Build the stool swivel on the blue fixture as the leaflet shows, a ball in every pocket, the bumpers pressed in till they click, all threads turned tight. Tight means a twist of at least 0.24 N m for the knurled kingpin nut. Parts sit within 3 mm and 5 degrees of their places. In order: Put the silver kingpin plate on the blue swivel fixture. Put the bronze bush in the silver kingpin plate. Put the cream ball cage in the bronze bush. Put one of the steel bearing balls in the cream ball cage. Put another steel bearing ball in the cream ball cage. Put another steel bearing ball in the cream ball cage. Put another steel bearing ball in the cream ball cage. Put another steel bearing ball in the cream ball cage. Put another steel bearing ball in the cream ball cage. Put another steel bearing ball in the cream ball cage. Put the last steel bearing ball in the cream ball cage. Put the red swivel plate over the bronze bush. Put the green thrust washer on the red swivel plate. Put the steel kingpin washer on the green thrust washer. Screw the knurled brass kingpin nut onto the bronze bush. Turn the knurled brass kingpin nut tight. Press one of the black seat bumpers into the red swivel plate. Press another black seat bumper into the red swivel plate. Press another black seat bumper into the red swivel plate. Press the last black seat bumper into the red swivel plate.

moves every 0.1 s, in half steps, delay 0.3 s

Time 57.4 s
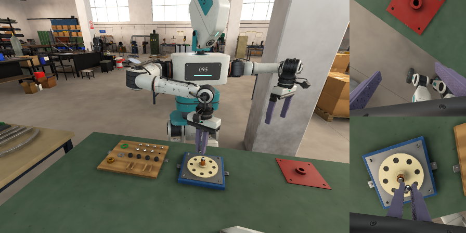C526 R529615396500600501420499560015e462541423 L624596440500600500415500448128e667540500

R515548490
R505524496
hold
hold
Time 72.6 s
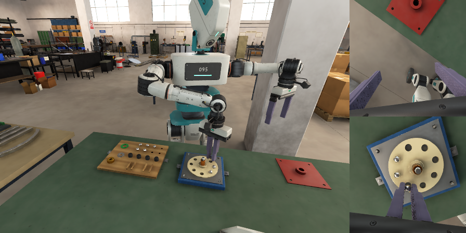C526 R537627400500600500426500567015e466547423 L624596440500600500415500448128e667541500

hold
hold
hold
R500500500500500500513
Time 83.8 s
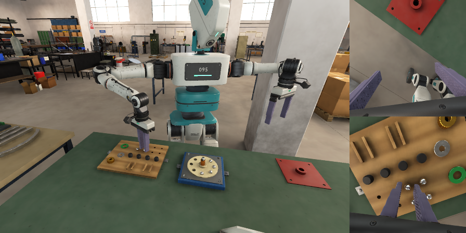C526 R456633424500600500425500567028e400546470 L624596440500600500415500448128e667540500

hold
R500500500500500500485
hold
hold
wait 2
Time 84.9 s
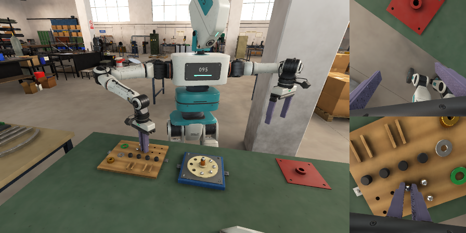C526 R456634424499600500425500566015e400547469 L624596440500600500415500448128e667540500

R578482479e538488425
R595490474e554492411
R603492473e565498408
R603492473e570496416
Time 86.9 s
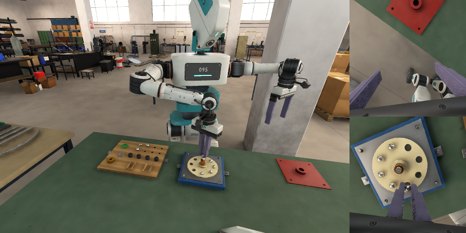C526 R529626406499600500425500566015e457546424 L624596440500600500415500448128e667541500

R499520497
R501516498
hold
hold
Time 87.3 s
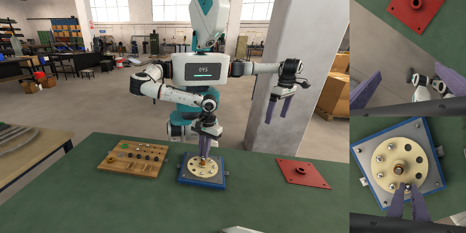C526 R528629405499600500425499566015e457547424 L624596440500600500415500448128e667541500

hold
R500500500500500500513
hold
hold
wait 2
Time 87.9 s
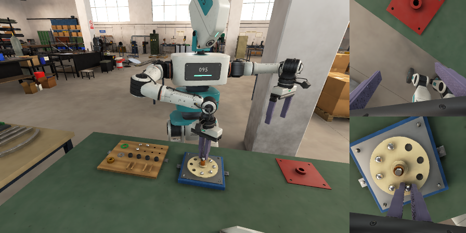C526 R529630405499600500425500566015e458548424 L624596440500600500415500448128e667541500

hold
R499484502
R497454501
R481444507
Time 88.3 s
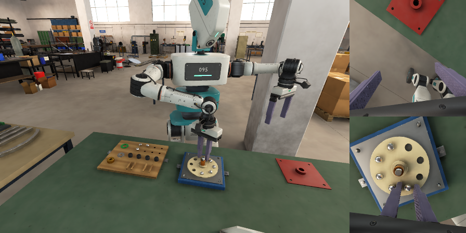C526 R529630405499600500425500566028e458548424 L624596440500600500415500448128e667541500

R455460520
R429482529e427480521
R410498537 Le500498500
R400508542
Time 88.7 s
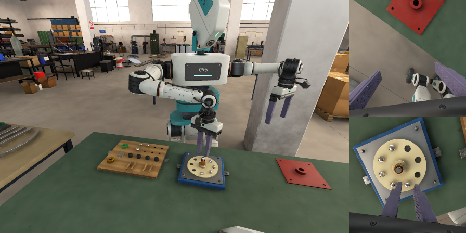C526 R527622406499600500425500566028e455544424 L624596440500600500415500448128e667541500

R399510544
R397512543
R397510543
R399510544
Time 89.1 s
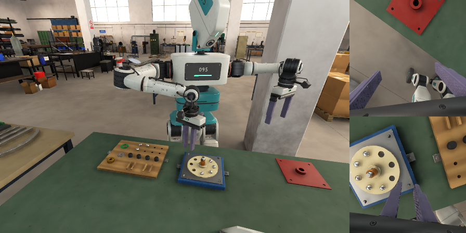C526 R506621415500600499425500566028e431542434 L624596440500600500415500448128e667541500

R399510544
R398510541
R398510541
R406508539
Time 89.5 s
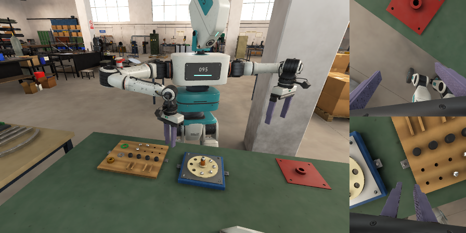C526 R484623424500600499425501566028e411543450 L624596440500600500415500448128e667541500

R421506534
R447504522500502500500
R478502510
R495502501502500501500
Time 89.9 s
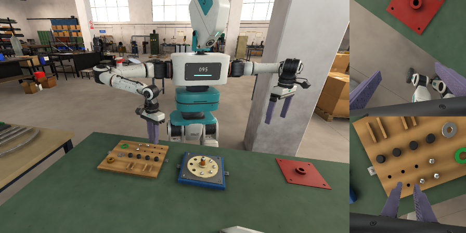C526 R465625432500600499425500566028e400545468 L624596440500600500415500448128e667541500

hold
R500500500
R500510500
R501530498
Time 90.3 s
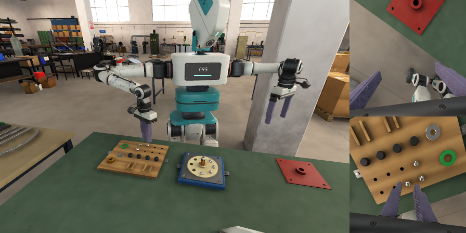C526 R458626435500600500426501567028e397545477 L624596440500600500415500448128e667541500

R501540498
R500536500
R500524500
hold
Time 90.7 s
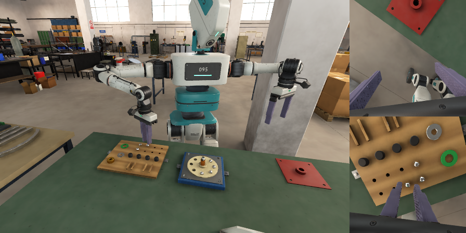C526 R458629434500600500425500567028e397546476 L624596440500600500415500448128e667541500

R500502500
hold
hold
R500500500500500500485
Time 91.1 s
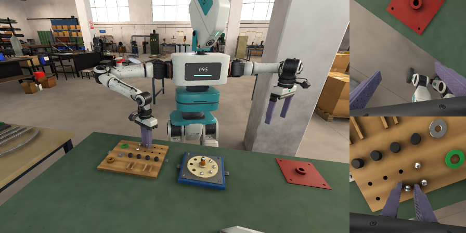C526 R458634434500600500425500567028e398547474 L624596440500600500415500448128e667541500

hold
hold
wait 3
R504490498
R509470494
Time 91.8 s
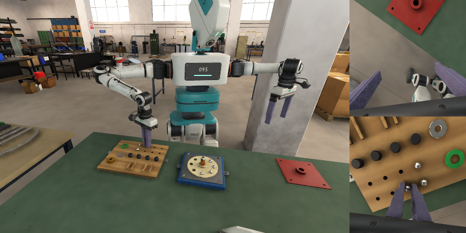C526 R458634434500600500426500567015e398547475 L624596440500600500415500448128e667541500

R524464480
R549474457e529488429
R568488441e548488401
R578492433e558490400
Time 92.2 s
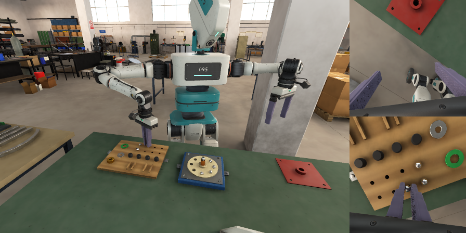C526 R459631434500600500425500567015e398546474 L624596440500600500415500448128e667541500

R581492432
R581492432
R581496432
R582496430
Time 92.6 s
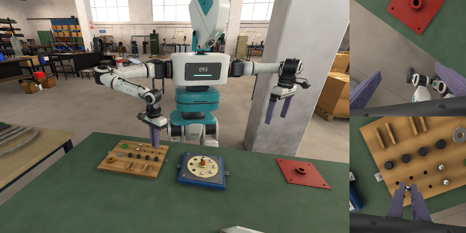C526 R472627422500600500426499567015e407544456 L624596440500600500415500448128e667541500

R581494432
R581494432e580498445
R579496431e587498452
R579498431e589500458
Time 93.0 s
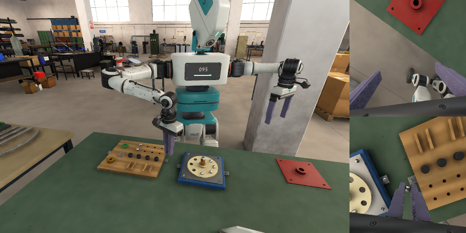C526 R490626407499600501426499567015e424544439 L624596440500600500415500448128e667541500

R570500439
R551502454
R531504472
hold
